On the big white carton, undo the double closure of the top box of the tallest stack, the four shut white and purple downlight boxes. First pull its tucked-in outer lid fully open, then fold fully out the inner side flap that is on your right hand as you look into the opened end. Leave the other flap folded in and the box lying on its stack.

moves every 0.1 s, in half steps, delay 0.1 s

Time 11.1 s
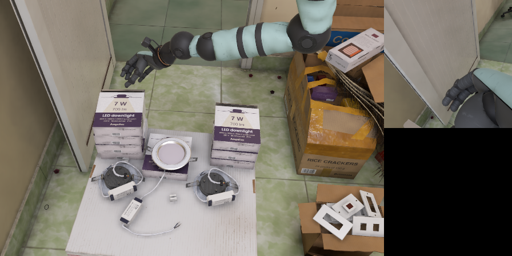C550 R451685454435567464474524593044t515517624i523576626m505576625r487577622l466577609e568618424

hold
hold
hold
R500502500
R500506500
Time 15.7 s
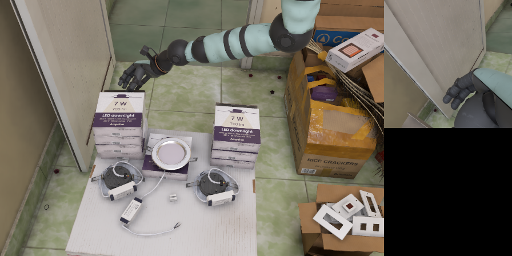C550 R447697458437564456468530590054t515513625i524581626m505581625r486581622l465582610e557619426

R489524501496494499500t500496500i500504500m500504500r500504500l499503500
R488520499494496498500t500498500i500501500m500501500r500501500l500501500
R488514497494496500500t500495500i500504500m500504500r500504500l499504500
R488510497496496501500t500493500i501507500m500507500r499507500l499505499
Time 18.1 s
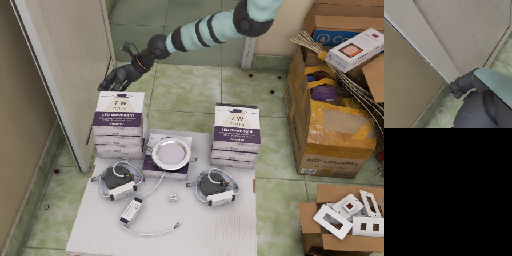C550 R433700454446554436454545577096t515488623i526606624m505606625r484607622l460602603e536617439

R493500513
R492500516
R490500516t501500500
R488500513
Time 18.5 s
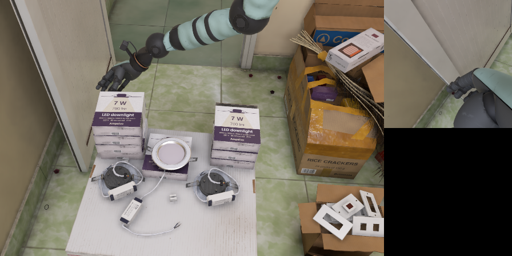C550 R431700457446554436454545577096t515488623i526606624m505606625r484607622l460602603e533616441

R487498511
R483498508
R482500504
R481500501
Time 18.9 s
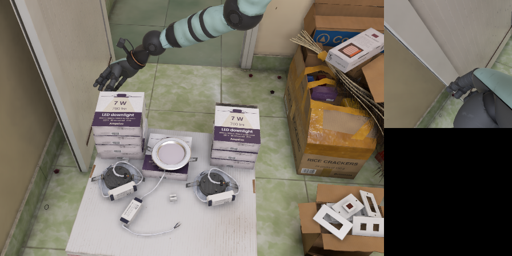C550 R428700459446554436454545577096t515487623i526606624m505606625r484607622l460602603e529615443

R485502500
R489500501
R492500500
hold
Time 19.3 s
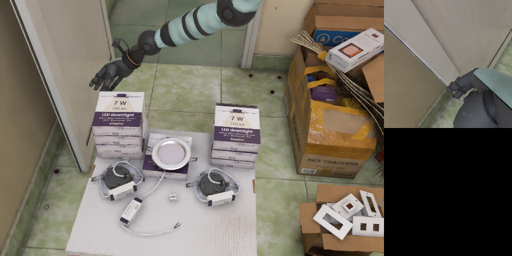C550 R425700459446554436454545577096t515487623i526606624m505606625r484607622l460602603e527614445

R498500499
hold
hold
hold
R506496508502502501500
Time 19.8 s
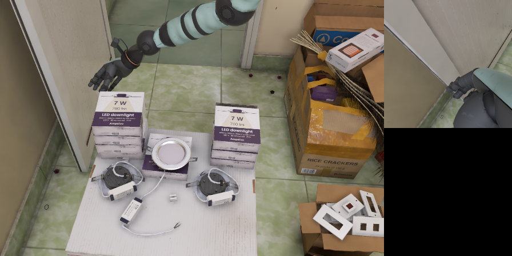C550 R425700459446554436454545577096t515487623i526606624m505606625r484607622l460602603e526614445

R514492516
R531488523504504499500
R544480530506506500500
R563470527508510500500
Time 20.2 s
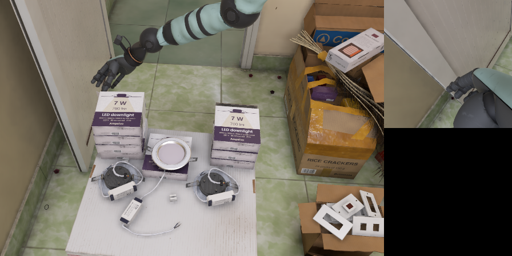C550 R429698464444556439456543579096t515487623i526606624m505606625r484607622l460602603e534616441

R578460525513512499500
R591456516513512499500
R594456510512512501500
R596456505512512501500
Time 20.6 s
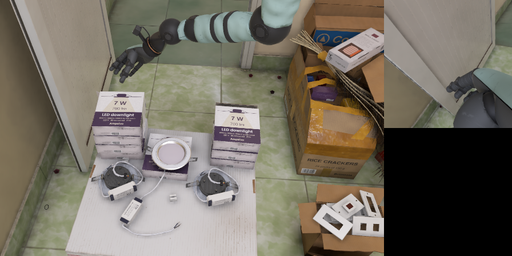C550 R444690468440561448463537585096t515487623i526606624m505606625r484607622l460602603e549619431

R593460500510510501500
R581468501506506502500
R564474502504504501500
R535486501
